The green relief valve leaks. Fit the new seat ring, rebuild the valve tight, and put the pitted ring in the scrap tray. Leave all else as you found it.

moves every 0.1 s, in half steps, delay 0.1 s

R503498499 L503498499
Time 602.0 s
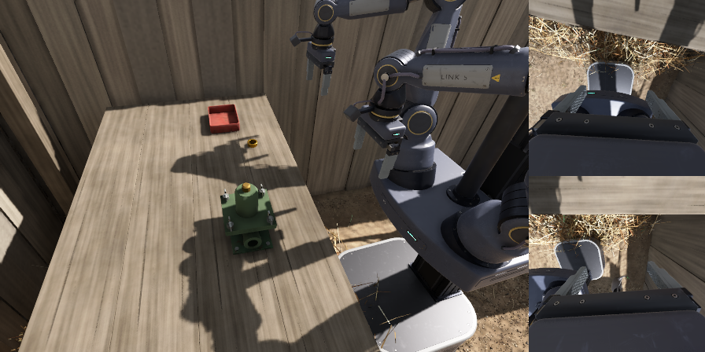C541 R542613494500600500471500596110e618540483 L564618401500600500471500596110e619539349

B505500500
B518501500
B533503500
B546504501
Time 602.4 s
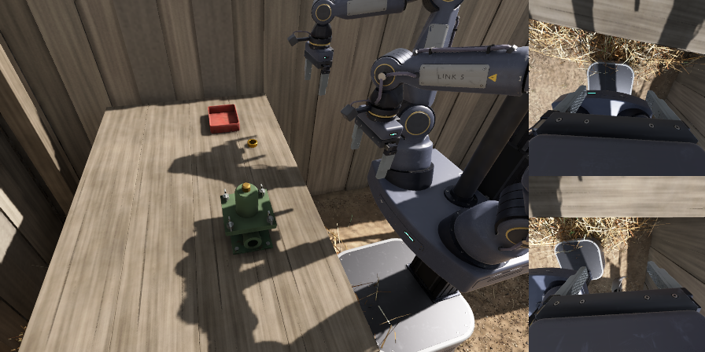C541 R538613493500600500471500596110e615540482 L560618400500600500471500596110e616539348

B550504501
B550504501
B540504500
B527502500
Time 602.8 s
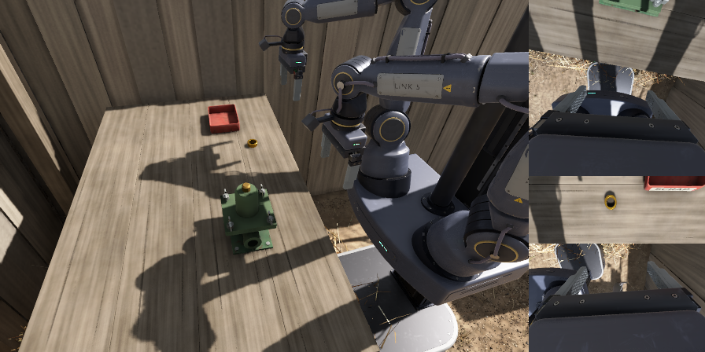C541 R517613485500600500471500596110e596540474 L539618391500600500471500596110e597539340

hold
hold
hold
hold
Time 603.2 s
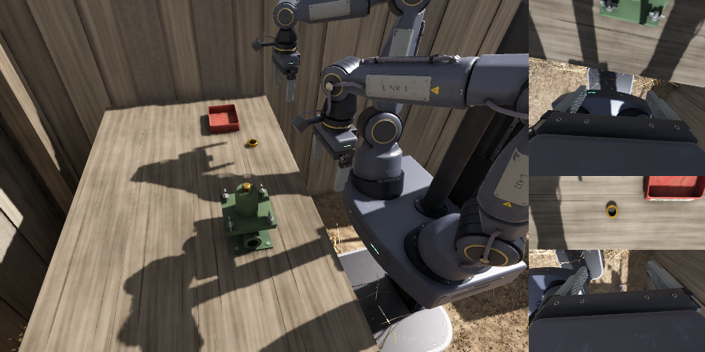C541 R514613484500600500471500596110e590540471 L536618390500600500471500596110e591539338

L496502496
hold
hold
R500498496500500500460 L504498496
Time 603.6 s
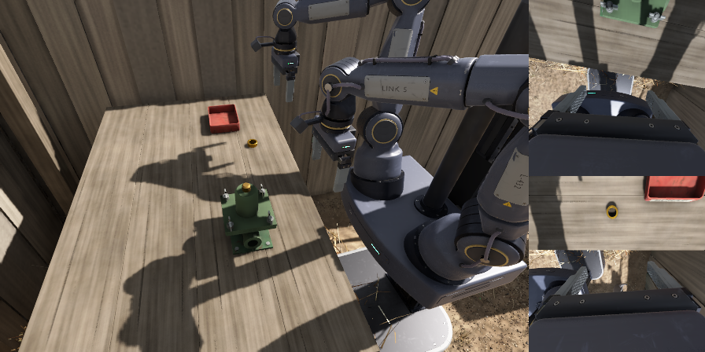C541 R513613483500600500471500596110e589540472 L536618390500600500471500596110e590539338

R492496476500500500460 L517496479
R482492451500502500460 L531492455
R472488421 L549488428
R460484395499502502460 L564486407
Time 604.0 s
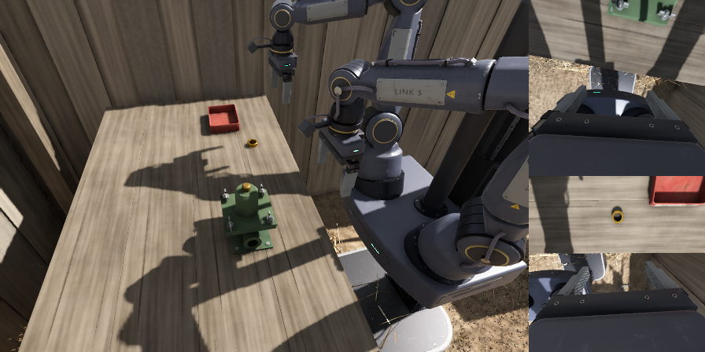C541 R510612476500600500472500596096e588540472 L540617383500600500471500596110e595538334

R455486384499502502460 L571486397
R452488380500504500470 L575488394
R453490378 L576490393
R451490378500502500500 L577492391
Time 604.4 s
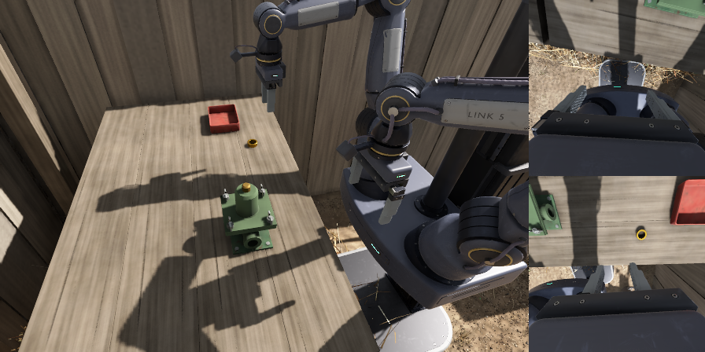C541 R500609451501600500474500597044e576541473 L555615361500600500471500596110e617540322

R451492378499502502500 L573496398
R452496380499504502500 L565502410
R451500382 L553506426
R451504379499502502500 L541512440
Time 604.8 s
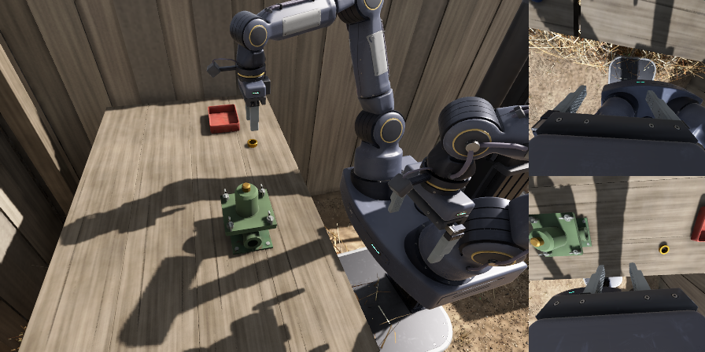C541 R489608424500600501476500597044e557543467 L570615340500600501471499596110e642548316

R451510382499502502500 L529516459
R454518390499504502500 L519518476
R462526410 L507512490
R469532427498502499500
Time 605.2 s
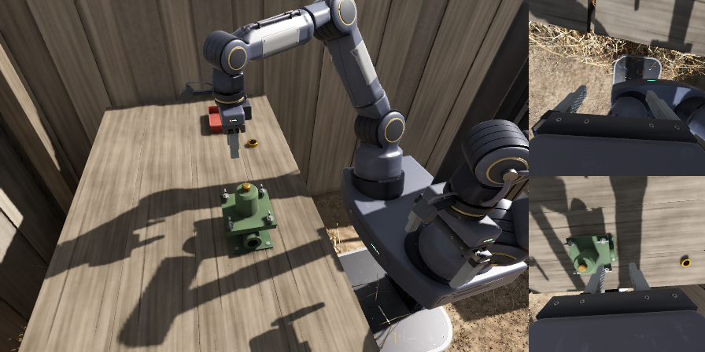C541 R479611399500600501478499598044e539548452 L575618332500600500471500596110e651552316

R480536454
R491538478499502502500
R497526492
R501514498
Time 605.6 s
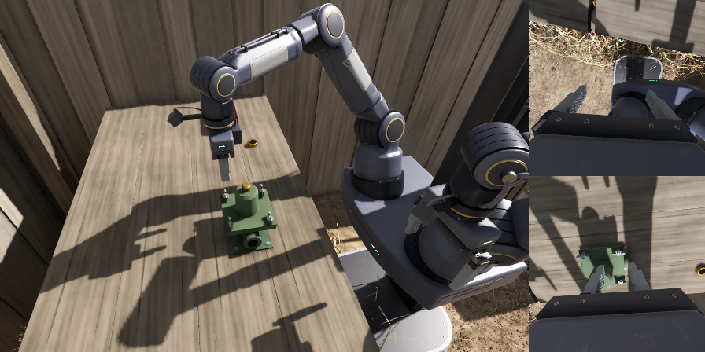C541 R475619390500600500480500598044e531553444 L575619332500600500471500596110e651552316

hold
hold
R501498503
hold
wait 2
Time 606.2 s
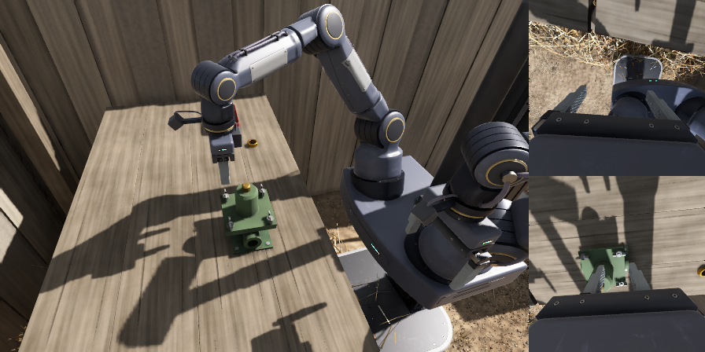C541 R475620390500600500480500598044e531554443 L575618332500600500471500596110e651552316

hold
hold
R504498502 L504498502
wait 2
R502498501
hold
R501502503
R499524506
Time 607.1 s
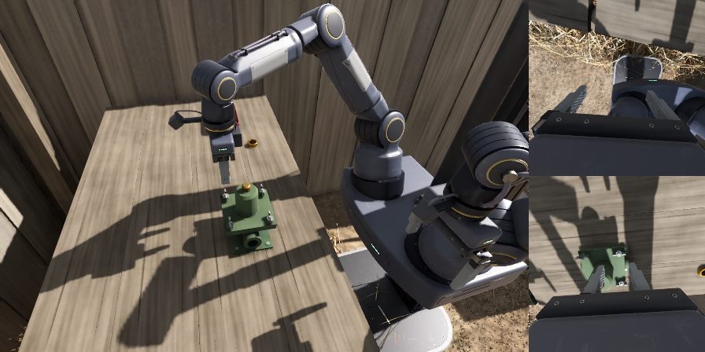C541 R475620390500600500480500598044e531553444 L575618332500600500471500596110e651552316

R495548511500502500500
R496560509
R500558504
R504550502
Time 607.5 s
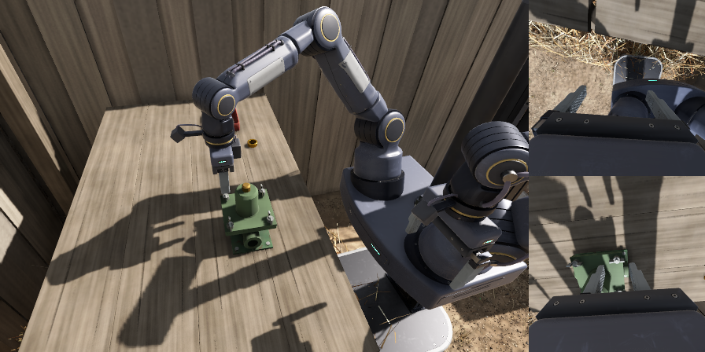C541 R474631391500600500480500598044e529555444 L575618332500600500471500596110e651552316

R502546501
R502532501
R502516501
hold
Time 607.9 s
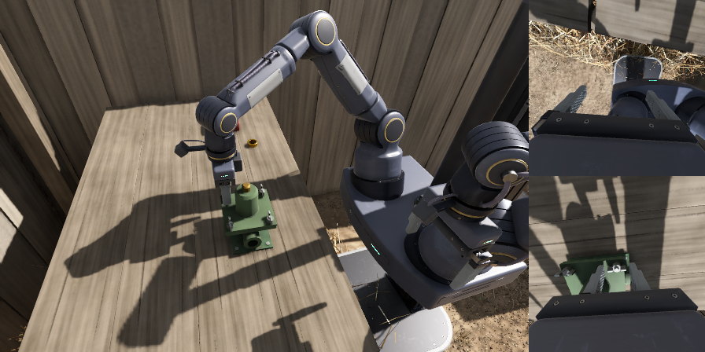C541 R474639391500600500480500598044e527557443 L575618332500600500471500596110e651552316

R501500503
R501500503500500500460
R502500501500500500460
R502498501500500500460
hold
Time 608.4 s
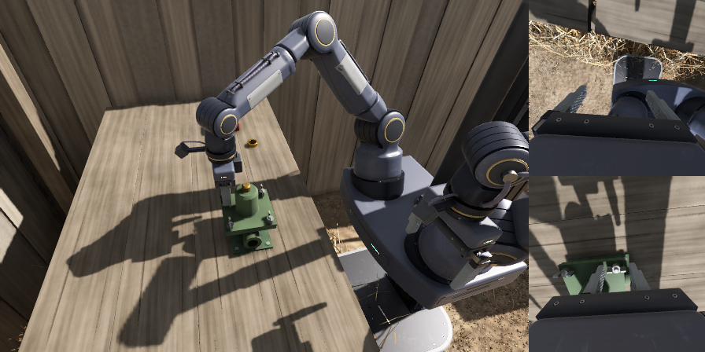C541 R474640391500600500480500598044e527557443 L575618332500600500471500596110e651552316

hold
R502498501500500500465
hold
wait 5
R499498502500456500500
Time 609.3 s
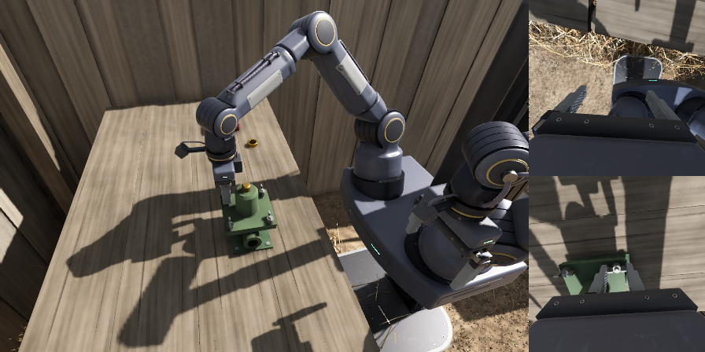C541 R474640391500600500480500598033e527557443 L575618332500600500471500596110e651552316

R499498502500412500500
R499498502500394500500e483516521
R500498500500400500511
R500500500500438500500
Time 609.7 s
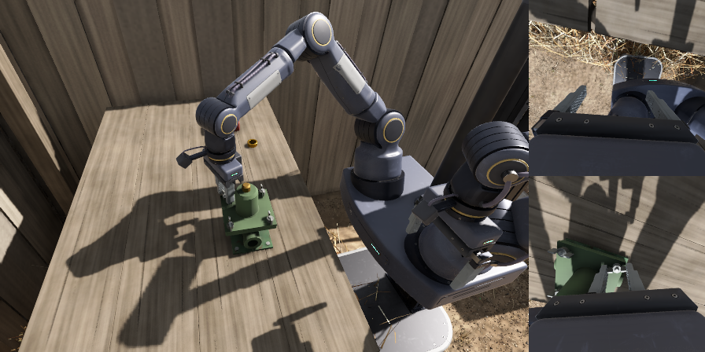C541 R474640391500600500434500575033e525559446 L575618332500600500471500596110e651552316

R500500500499478502500
hold
hold
R502498501
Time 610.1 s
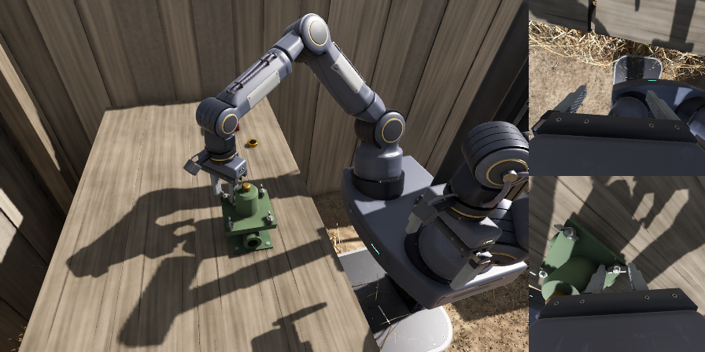C541 R474640391500600500416500554044e524560448 L575618332500600500471500596110e651552316

R501498498
R494498490
R487498482
R483498489
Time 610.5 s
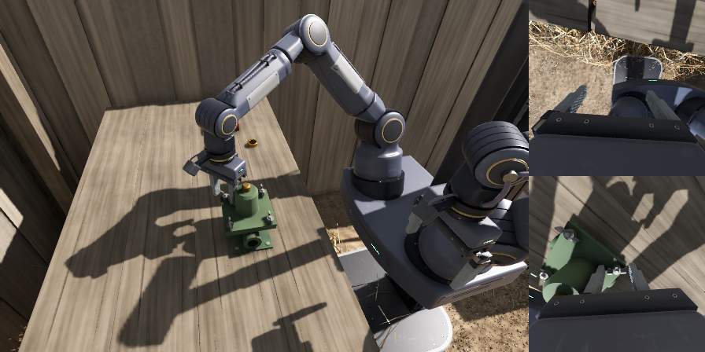C541 R473640390499600500416500554044e523560447 L575618332500600500471500596110e651552316

R487498507
R507498530
R522500546
R514498554
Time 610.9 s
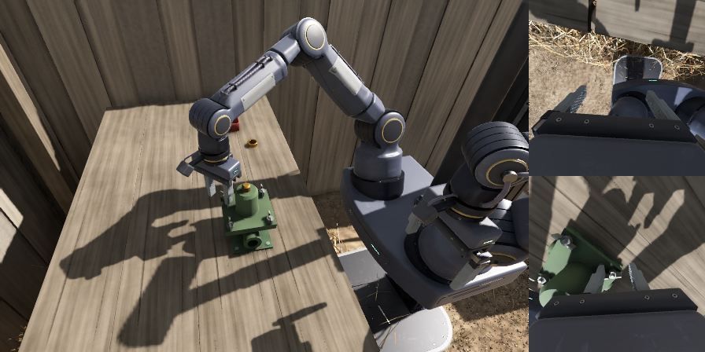C541 R471640391499600500416500554044e523561447 L575618332500600500471500596110e651552316

R494498548
R471498528
R459498506
R461498480
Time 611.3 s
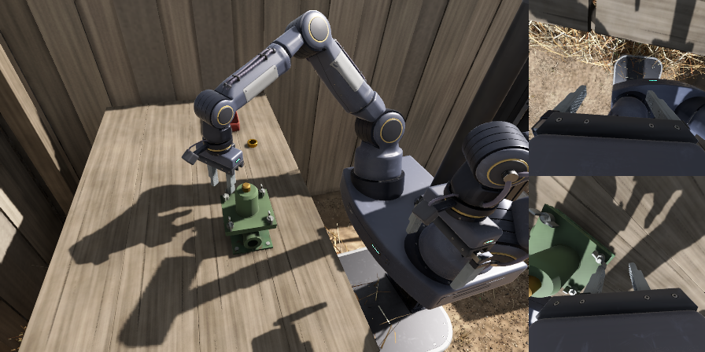C541 R470640400500600500416500554044e524560452 L575618332500600500471500596110e651552316

R470498458
R488498452
R512498454
R533498474 L504498502
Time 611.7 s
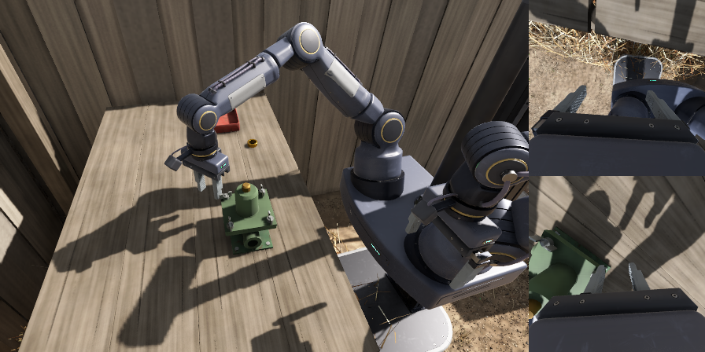C541 R463640393500600500416500554044e520564445 L575618332500600500471500596110e651552316

R545498495
R544498520
R536498540
R514498552e514490538
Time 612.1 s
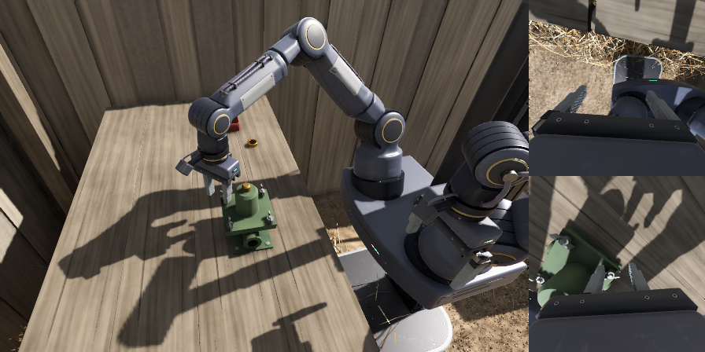C541 R471640391499600500416499554044e523560446 L575618332500600500471500596110e652553316

R492498547
R470500530
R458498508
R458498481
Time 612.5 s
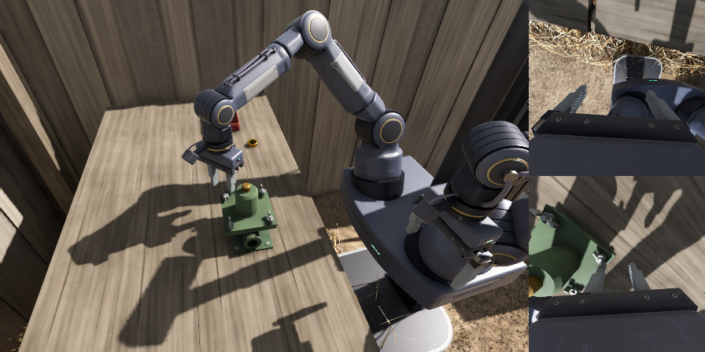C541 R470640399500600500416500554044e524560452 L575618332500600500471500596110e651553316

R469498460
R489498450
R512498457
R533498474
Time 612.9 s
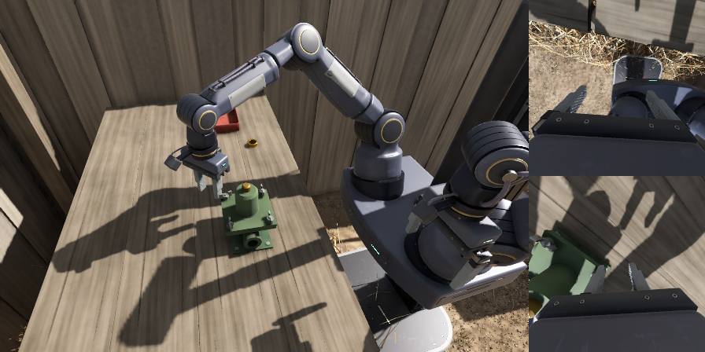C541 R463640393500600500416500554044e520565445 L575618332500600500471500596110e651553316

R544498493
R547498519
R535498542
R514498552
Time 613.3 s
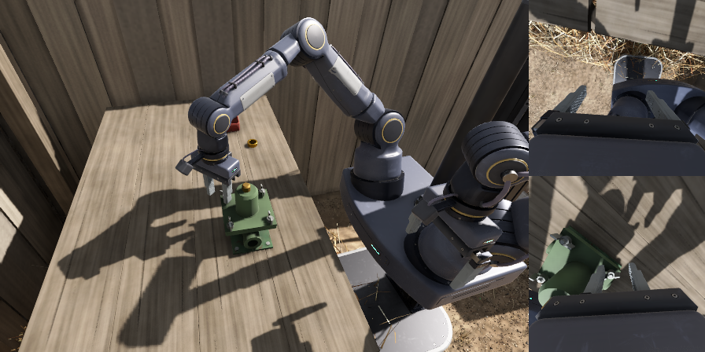C541 R471639391499600500416499554044e523561447 L575618332500600500471500596110e652553316

R492498547
R472498529
R458498508
R458500481
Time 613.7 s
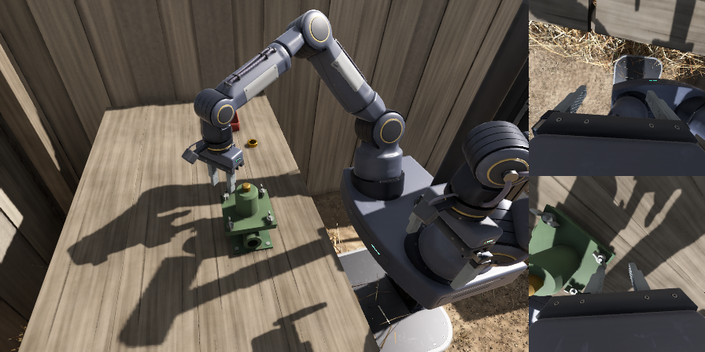C541 R470639399500600500416500554044e525559452 L575618332500600500471500596110e651553316

R466500461
R488498452
R513498455
R533498474
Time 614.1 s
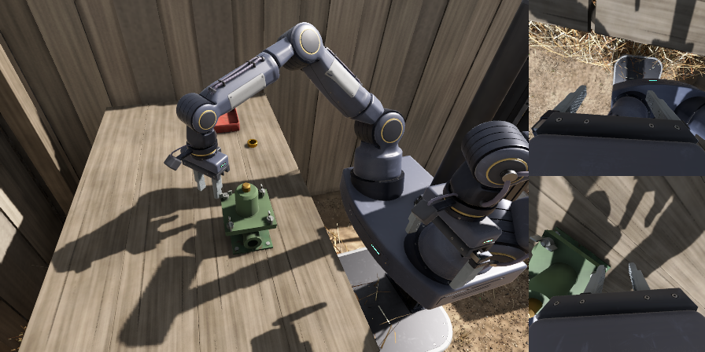C541 R464639392500600500416500554044e520564444 L575618332500600500471500596110e651553316

R546498494
R544498520
R537498538e519480538
R522498531501500498500
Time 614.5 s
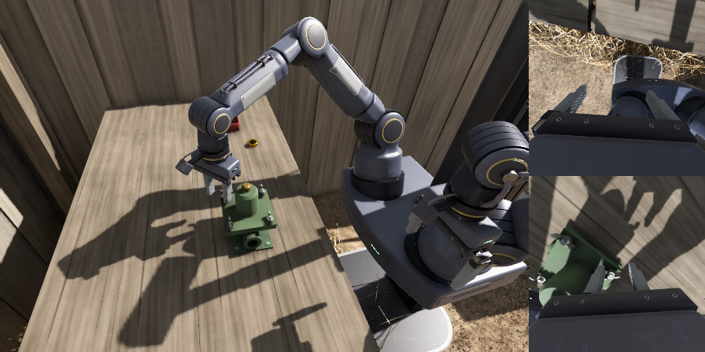C541 R471639391499600500416499554044e523560446 L575618332500600500471500596110e652553316

R509498513
hold
hold
R492498521
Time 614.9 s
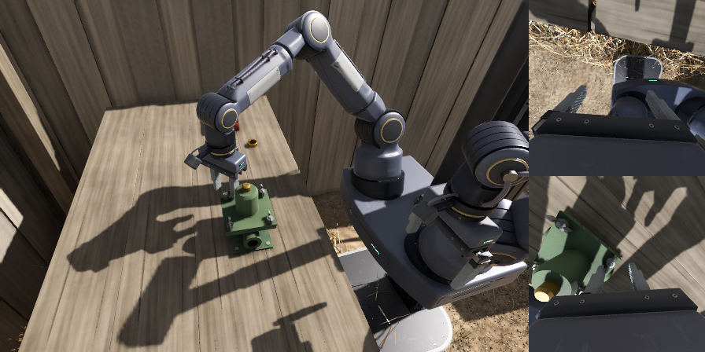C541 R474639395500600500416500554044e525559450 L575618332500600500471500596110e651552316

R484498537
R470498530
R458498508
R456498480
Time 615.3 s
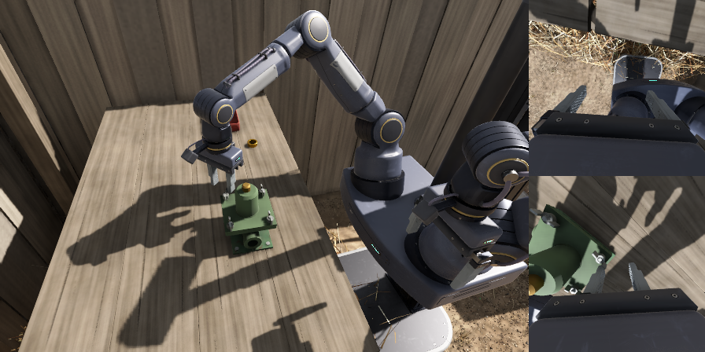C541 R470639400500600500416500554044e524560452 L575618332500600500471500596110e651552316

R469498460
R490498453
R512498457
R533498474
